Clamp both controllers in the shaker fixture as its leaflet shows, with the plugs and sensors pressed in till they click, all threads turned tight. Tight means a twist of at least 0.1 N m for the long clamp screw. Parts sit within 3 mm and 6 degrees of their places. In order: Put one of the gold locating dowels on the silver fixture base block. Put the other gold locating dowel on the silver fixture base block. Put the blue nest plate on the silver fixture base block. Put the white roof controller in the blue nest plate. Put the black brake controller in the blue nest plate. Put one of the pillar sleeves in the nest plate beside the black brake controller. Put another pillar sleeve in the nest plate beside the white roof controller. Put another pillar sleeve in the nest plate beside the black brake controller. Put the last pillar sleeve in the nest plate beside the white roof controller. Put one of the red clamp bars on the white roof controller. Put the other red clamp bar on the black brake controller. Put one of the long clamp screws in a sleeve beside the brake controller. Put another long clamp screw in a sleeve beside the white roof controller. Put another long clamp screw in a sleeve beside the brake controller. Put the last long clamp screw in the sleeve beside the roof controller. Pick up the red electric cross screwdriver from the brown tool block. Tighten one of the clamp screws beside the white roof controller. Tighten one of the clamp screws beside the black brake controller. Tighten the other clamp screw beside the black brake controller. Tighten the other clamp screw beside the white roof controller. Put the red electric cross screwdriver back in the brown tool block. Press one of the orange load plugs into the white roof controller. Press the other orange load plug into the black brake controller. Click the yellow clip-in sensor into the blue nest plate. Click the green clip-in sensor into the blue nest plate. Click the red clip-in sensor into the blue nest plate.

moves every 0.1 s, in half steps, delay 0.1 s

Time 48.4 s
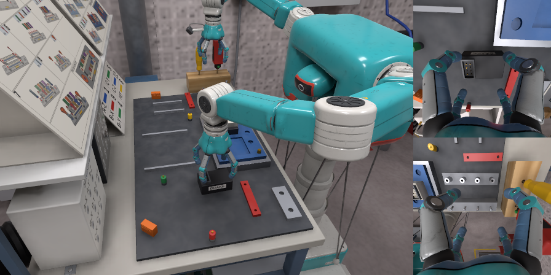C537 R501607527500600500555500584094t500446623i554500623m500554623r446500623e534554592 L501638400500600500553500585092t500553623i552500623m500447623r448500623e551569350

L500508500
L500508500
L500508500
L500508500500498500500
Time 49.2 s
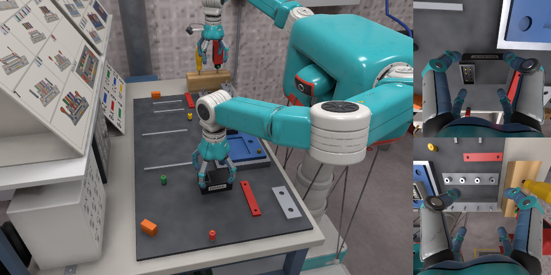C537 R501607527500600500555500584094t500446623i554500623m500554623r446500623e534554592 L501643400500600500552500585092t500553623i552500623m500447623r448500623e551571351

L501508502
L503508500
L502508499
L500510500
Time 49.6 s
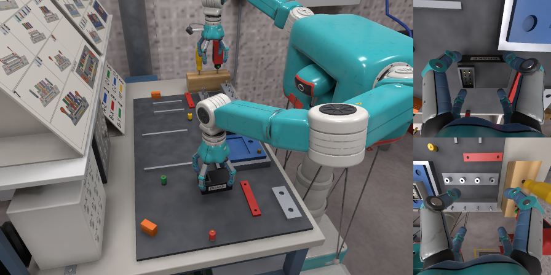C537 R501607527500600500555500584094t500446623i554500623m500554623r446500623e534554592 L501646400500600500552500585092t500553623i552500623m500447623r448500623e550573351

L501506502
hold
L503498500
hold
hold
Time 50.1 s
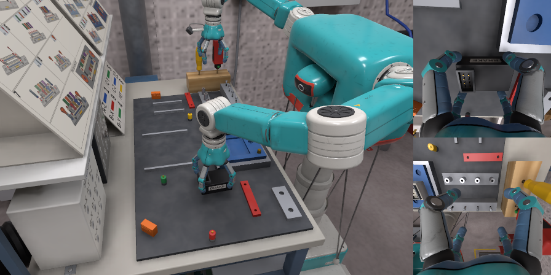C537 R501607527500600500555500584094t500446623i554500623m500554623r446500623e534554592 L500647400500600500552500585091t500552623i552500623m500447623r448500623e550574351

Lt500494500i493500500m500508500r504500500
Li491500500m500510500
Li496500500m500505500r504500500
Lt500502500i501500500m500500499r505500500
Lt500503500m500499500
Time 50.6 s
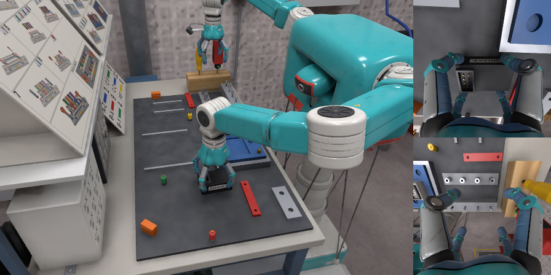C537 R501607527500600500555500584094t500446623i554500623m500554623r446500623e534554592 L501648400500600500552500585083t500549623i548500624m500452623r452500623e550574351

Lr505500500
Lt500486499i478500497m500522497r521500497
Lt500469493i457500486m500543486r541500486
Lt500459486i445500473m500554473r553500473
Lr551500473
L501482502t500466489i451500478m500547478r546500478
